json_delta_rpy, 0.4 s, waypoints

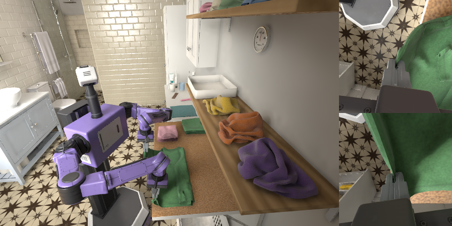R 507 -186 899, -16 -8 -98, 89 43 -17, 3. L 339 36 957, -6 -3 -100, 90 43 -7, 3. Base. Camera 808 -669 1647, -35 81 -47, 93 38 -3

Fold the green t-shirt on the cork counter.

{"right": {"position": {"x": 12.0, "y": 5.9, "z": 3.8}, "rotation": {"roll": -2.3, "pitch": 4.6, "yaw": -0.1}, "grip": 0.06}, "left": {"position": {"x": 43.6, "y": 21.5, "z": 18.2}, "rotation": {"roll": -1.5, "pitch": 3.4, "yaw": 0.0}, "grip": 0.06}, "base": {"forward": -0.1, "left": 0.0, "turn_left": 0.0}}
